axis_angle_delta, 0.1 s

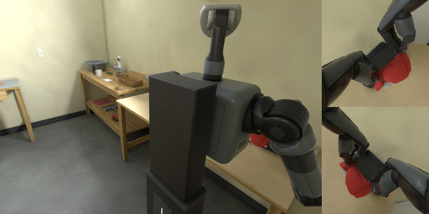R 539 -110 973, 2 11 -99, 96 26 5, 0, tips 16 34 123, 24 47 124, 6 46 124, -13 47 121. L 540 -2 960, 2 -10 -99, -96 28 -5, 0, tips 17 -38 125, 24 -53 126, 6 -53 126, -13 -48 121. Base. Camera -461 -309 1448, 61 69 -40, 76 -65 2

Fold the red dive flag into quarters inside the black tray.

right position: 1.0 -0.1 -2.1; rotation: 0.13 0.99 -0.01 0.5; thumb: 0.5 3.2 -1.5; index: -0.1 -2.0 -1.0; middle: 0.0 -0.8 -0.5; ring: 0.0 0.0 0.0
left position: 1.0 0.1 -2.0; rotation: -0.03 1.00 -0.01 0.4; thumb: 0.6 -3.9 -2.1; index: -0.2 2.5 -1.2; middle: 0.0 1.4 -0.7; ring: -0.1 0.0 0.0
base: 0.0 0.0 0.0
